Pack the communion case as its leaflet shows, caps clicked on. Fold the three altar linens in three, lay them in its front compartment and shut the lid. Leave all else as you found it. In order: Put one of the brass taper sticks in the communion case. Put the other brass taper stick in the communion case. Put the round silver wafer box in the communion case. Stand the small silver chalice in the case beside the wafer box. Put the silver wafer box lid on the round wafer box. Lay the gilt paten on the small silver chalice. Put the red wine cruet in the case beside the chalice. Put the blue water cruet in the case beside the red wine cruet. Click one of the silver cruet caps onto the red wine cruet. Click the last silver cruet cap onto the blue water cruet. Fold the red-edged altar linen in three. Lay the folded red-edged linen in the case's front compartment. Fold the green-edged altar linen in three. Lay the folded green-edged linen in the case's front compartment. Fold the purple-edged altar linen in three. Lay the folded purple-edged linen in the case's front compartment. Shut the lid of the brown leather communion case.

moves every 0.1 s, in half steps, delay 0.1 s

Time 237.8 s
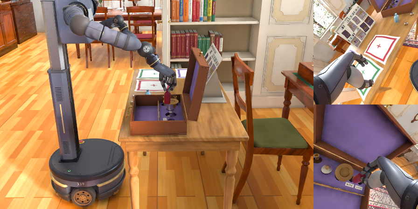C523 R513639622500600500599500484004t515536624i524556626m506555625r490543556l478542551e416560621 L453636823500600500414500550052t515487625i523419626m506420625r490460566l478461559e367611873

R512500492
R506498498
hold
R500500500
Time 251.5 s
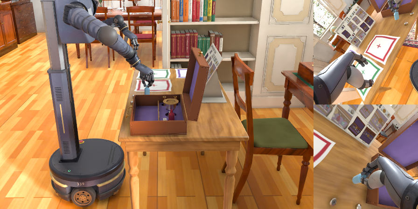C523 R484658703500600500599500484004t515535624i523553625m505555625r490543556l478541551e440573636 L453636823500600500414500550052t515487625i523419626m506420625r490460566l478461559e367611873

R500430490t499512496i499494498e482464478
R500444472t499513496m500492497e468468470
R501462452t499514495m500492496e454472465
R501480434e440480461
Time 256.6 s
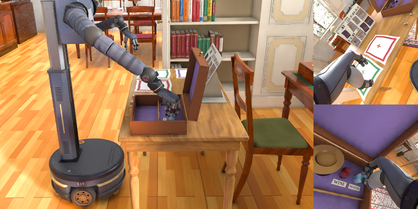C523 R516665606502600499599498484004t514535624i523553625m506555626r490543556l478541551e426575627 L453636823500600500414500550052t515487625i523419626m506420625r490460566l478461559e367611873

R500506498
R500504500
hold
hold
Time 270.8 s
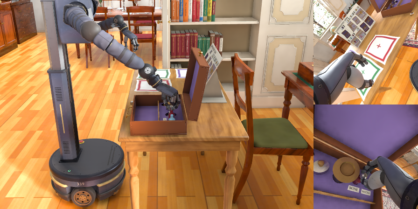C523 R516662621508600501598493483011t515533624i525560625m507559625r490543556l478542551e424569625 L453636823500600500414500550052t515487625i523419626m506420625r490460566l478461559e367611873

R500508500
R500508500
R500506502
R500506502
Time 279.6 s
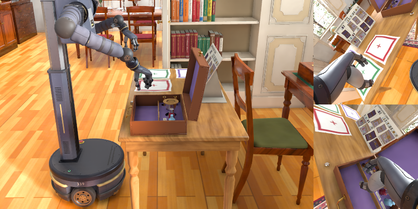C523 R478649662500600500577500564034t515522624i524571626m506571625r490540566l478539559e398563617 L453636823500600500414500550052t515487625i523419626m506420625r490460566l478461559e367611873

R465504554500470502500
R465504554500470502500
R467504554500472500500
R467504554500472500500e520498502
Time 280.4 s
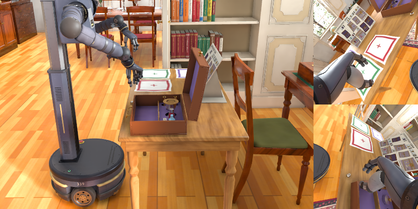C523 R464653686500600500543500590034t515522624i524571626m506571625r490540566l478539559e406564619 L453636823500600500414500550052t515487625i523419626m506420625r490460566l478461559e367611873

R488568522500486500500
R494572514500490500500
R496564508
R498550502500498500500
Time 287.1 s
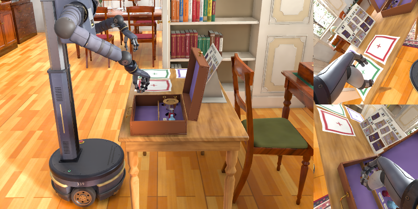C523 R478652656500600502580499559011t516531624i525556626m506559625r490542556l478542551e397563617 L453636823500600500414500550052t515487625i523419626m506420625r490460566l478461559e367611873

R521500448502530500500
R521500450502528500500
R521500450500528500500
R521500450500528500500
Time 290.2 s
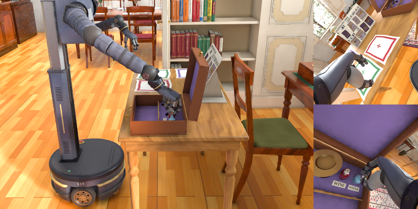C523 R516661606501600504599499483011t516531624i525556626m506559625r490542556l478542551e425574627 L453636823500600500414500550052t515487625i523419626m506420625r490460566l478461559e367611873

hold
hold
R498502500502500498500
hold
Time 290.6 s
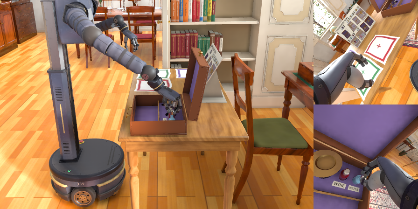C523 R516661606503600505599498483011t516531624i525556626m506559625r490542556l478542551e425575627 L453636823500600500414500550052t515487625i523419626m506420625r490460566l478461559e367611873

R500504500502500498500
R502504500
R500508500
R500508500
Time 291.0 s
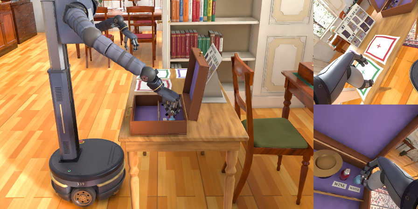C523 R516662606504600506599497483011t516531624i525556626m506559625r490542556l478542551e425576627 L453636823500600500414500550052t515487625i523419626m506420625r490460566l478461559e367611873

R500508502
R500508502
R500508500
R500508500
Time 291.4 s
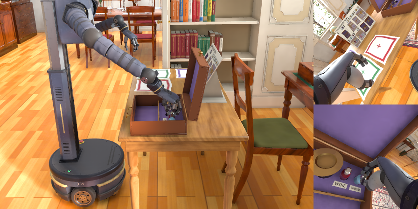C523 R516664606504600506599497483011t516531624i525556626m506559625r490542556l478542551e425577627 L453636823500600500414500550052t515487625i523419626m506420625r490460566l478461559e367611873

R500508500
R500508500
R498510500
R498512500
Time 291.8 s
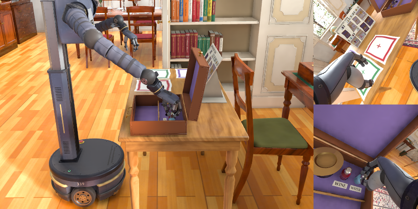C523 R516665606504600506599497483011t516531624i525556626m506559625r490542556l478542551e426578628 L453636823500600500414500550052t515487625i523419626m506420625r490460566l478461559e367611873

R500516500
R498520500
R498520500
R498522500
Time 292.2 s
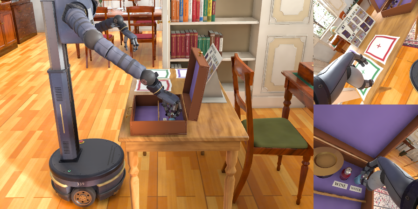C523 R516665606505600506598496483010t517532624i525555625m506558624r490542556l478542551e426579628 L453636823500600500414500550052t515487625i523419626m506420625r490460566l478461559e367611873

R498524500
R496524500
R496524500
hold
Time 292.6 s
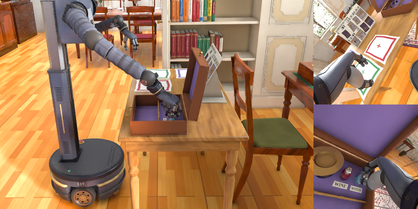C523 R517666606505600506598496483008t518532624i524554625m506558624r490542556l478542551e426580629 L453636823500600500414500550052t515487625i523419626m506420625r490460566l478461559e367611873

hold
Rt499521493i497493497r500501500
hold
hold
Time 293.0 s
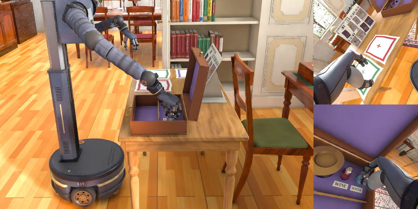C523 R517667606505600506598496483008t519532624i523554625m506558624r490543556l478542551e426580629 L453636823500600500414500550052t515487625i523419626m506420625r490460566l478461559e367611873

Rt498521492
R496516498
R496514498
R496510498t497521492i499493497
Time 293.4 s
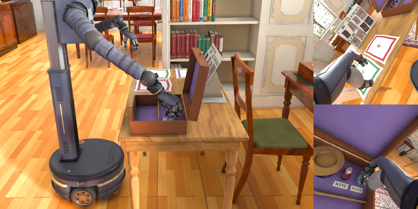C523 R517667607505600506598496483008t518532624i523554625m506558624r490543556l478542551e426580629 L453636823500600500414500550052t515487625i523419626m506420625r490460566l478461559e367611873

R496508498
R498504498
R498498498
R498496498
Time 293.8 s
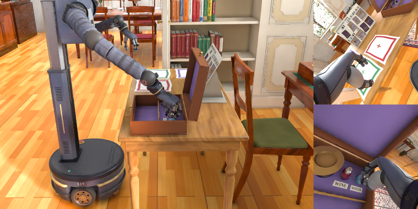C523 R516666606504600506599497483008t517533624i524554624m506559625r490543556l478542551e426579628 L453636823500600500414500550052t515487625i523419626m506420625r490460566l478461559e367611873

R498494500t496520493i498494498
R500492500
R500492500
hold
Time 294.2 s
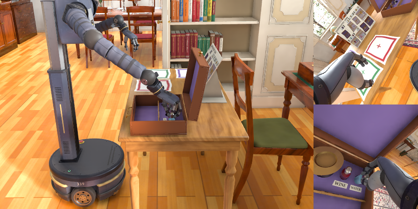C523 R516665606504600506599497483009t514533624i523553625m506560625r490543556l478542551e425578628 L453636823500600500414500550052t515487625i523419626m506420625r490460566l478461559e367611873

hold
Rt501521492i499495498m499487494
hold
hold
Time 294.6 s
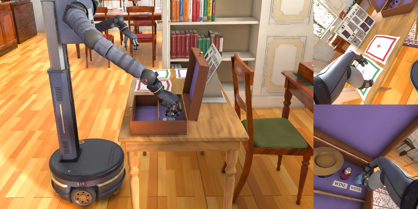C523 R516665606504600506599497483009t514533624i523553625m506560625r490543556l478542551e425578628 L453636823500600500414500550052t515487625i523419626m506420625r490460566l478461559e367611873

hold
R500502502
R500504504
R500504506m500486493
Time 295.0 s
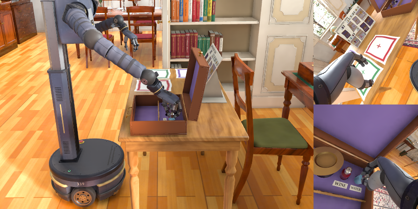C523 R516665606504600506599497483008t514533623i523553625m506561625r490543556l478542551e425578628 L453636823500600500414500550052t515487625i523419626m506420625r490460566l478461559e367611873

R500504506
hold
hold
Rt502520492i499496498
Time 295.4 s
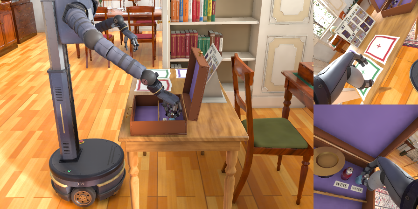C523 R516666607504600506599497483009t514533623i523553625m506561625r490543556l478542551e426578628 L453636823500600500414500550052t515487625i523419626m506420625r490460566l478461559e367611873

hold
Rt501515495i500497499m500489496
Rt500505499i500499500m500496499
Rt499499500i499500500m500501500
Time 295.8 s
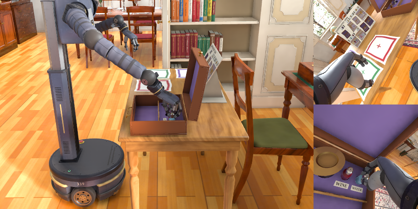C523 R516666607504600506599497483010t514533624i524554625m507561625r490543556l478542551e426578628 L453636823500600500414500550052t515487625i523419626m506420625r490460566l478461559e367611873

Rt499498500i499502500m500502500
Rt499497500i500503500m500503500
Rt500496500i500504500m500504500
Rt501490500i501516500m500510499r500498503l501498502
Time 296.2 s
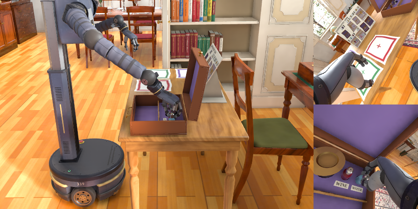C523 R516666607504600506599497483017t513529624i523557625m506565626r490543556l478542551e426578628 L453636823500600500414500550052t515487625i523419626m506420625r490460566l478461559e367611873

Rm500508499r500497504l500499503
Rt501495500m500505500r500500505l500499504
Ri500504501r500499503l500499503
Rr500500502l501498504
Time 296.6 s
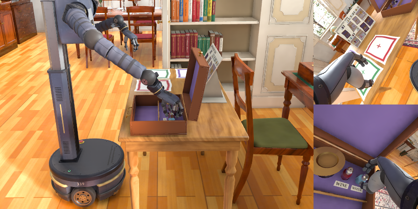C523 R516666607504600506599497483036t515521624i524571625m506573625r490541561l478540555e426578628 L453636823500600500414500550052t515487625i523419626m506420625r490460566l478461559e367611873

Rr500500502l501499504
Rr500500502l501499503
Rr500500502l500500502
Rr500500502
Rt500498501i500502500m500502500r500500502 Lt500496500i500504500m500504500
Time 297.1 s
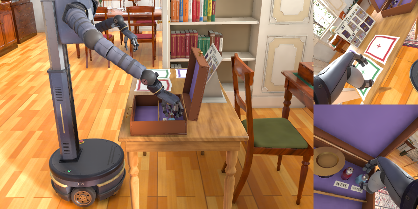C523 R516666607504600506599497483036t515521624i524572626m506573625r490541564l479539559e426578628 L453636823500600500414500550052t515487625i523419626m506420625r490460566l478461559e367611873

R500494500 Li500505500m500505500
R500484500 Lt500495500i500505500m500505500
R500470500e498474492 Lt500496499i500502499m500502499
R498458500 Lt500491498i500505499m500504499r500500498l501499499
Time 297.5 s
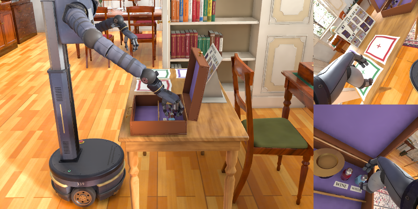C523 R516663607504600506599497483040t514519625i524574626m506575625r490541566l478539560e425575627 L453636823500600500414500550041t516481624i523425626m506425625r490460566l478461559e367611873

R496446504500498500500 Lt500498500i500502500m500501500r500500501l501500500
R488442510500498502500 Lt500495500i500504500m500503500r500500499l500500499
R472452524498494502500 Lt499504501i500498500m500499501r500500501l500500501
R456466539498492502500
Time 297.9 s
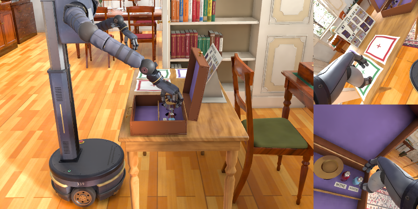C523 R513651610503600505599498486040t514519625i524574626m506575625r490541566l478539560e419567623 L453636823500600500414500550034t515477624i523428625m506427625r490460565l479461559e367611873

R443480551496490502500
R435490559496488502500
R433494561496486502500
R435494561496486502500
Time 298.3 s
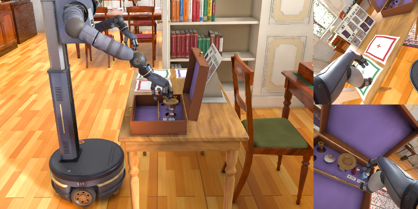C523 R500648622502600502600499494040t514519625i524574626m506575625r490541566l478539560e405563618 L453636823500600500414500550040t515481625i523425625m506426625r490460566l479461559e367611873

R441498567498488502500
R449500573498488502500
R461502578500488502500
R473504582500490500500
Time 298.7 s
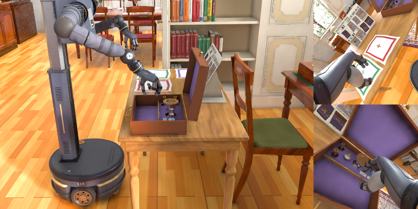C523 R488648637501600500600499503040t514519625i524574626m506575625r490541566l478539560e396562617 L453636823500600500414500550040t515481625i523425625m506426625r490460566l479461559e367611873

R479506586500490500500
R479506590502490500500
R479506590502490500500
R479506588500490498500
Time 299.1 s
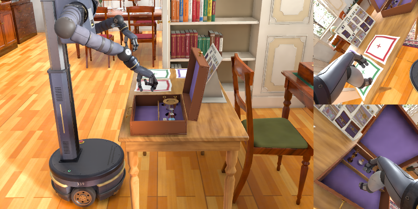C523 R484649657501600501599499511040t514519625i524574626m506575625r490541566l478539560e398563617 L453636823500600500414500550040t515481625i523425625m506426625r490460566l479461559e367611873

R481506588500490498500e534504504 L502504498
R481506588500490498500e540502505 L504508494
R481506588502490498500 L506512490500498500500
R479508588502490500500 L508518486500496498500
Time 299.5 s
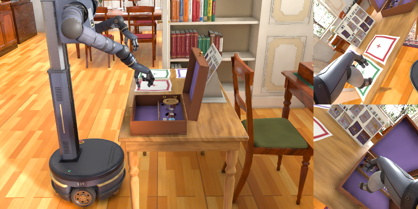C523 R479650676503600501598497518040t514519625i524574626m506575625r490541566l478539560e406564619 L454638822500600500413500550040t515481625i523425625m506426625r490460566l479461559e368612872

R479506588500490500500 L512526480500494498500
R479506588500490498500 L516532474498494498500
R479506588500490498500 L518538470498494498500
R479506588500490500500 L518542470500494498500
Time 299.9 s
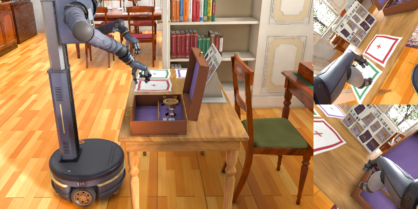C523 R475652696504600501597496525040t514519625i524574626m506575625r490541566l478539560e419569623 L457645816501600499411501546040t515481625i523425625m506426625r490460566l479461559e370618867

R479506588502490500500e568524537 L520542470500494498500
R479506588502492498500e573526545 L520540468500492498500
R481508588500492498500 L520540468498492496500
R483512586500492500500 L518542468498492496500
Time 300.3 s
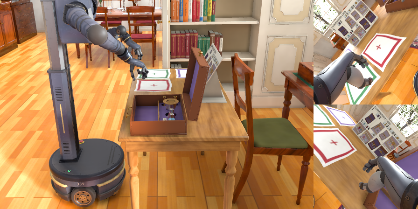C523 R471653716505600502595495532040t514519625i524574626m506575625r490541566l478539560e434575632 L461654809503600499409503541040t515481625i523425625m506426625r490460566l479461559e371626859

R485520584500494500500 L518542468500494498500
R487530582500496500500 L518542468500494498500
R491538582e553552575 L518540468500494498500
R493542580e545552579 L518542468500494498500
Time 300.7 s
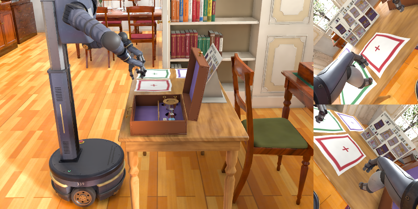C523 R468659734504600502594495535040t514519625i524574626m506575625r490541566l478539560e447586647 L465663802504600499407504536040t515481625i523425625m506426625r490460566l479461559e373632850

R493544578e535552580 L514544474498494498500
R493544576e525550578 L508546478498496498500
R495546562e515546566 L504548484
R495550544e505540548 L500546488
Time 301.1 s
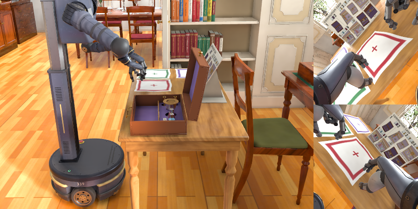C523 R467669750504600502594495535040t514519625i524574626m506575625r490541566l478539560e453597664 L468673797505600498406505534040t515481625i523425625m506426625r490460566l479461559e372635843

R496550522e496532528 L498536492
R500544506e492522512 L498528494
R500532498e492514504 L498520496500498500500
R498518500 L500512498
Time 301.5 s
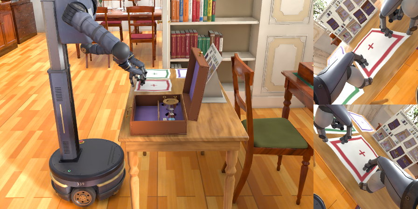C523 R466679753504600502594495535040t514519625i524574626m506575625r490541566l478539560e452603668 L468680796505600498406505533040t515481625i523425625m506426625r490460566l479461559e371635841

R500508500
R500502500
hold
hold
hold
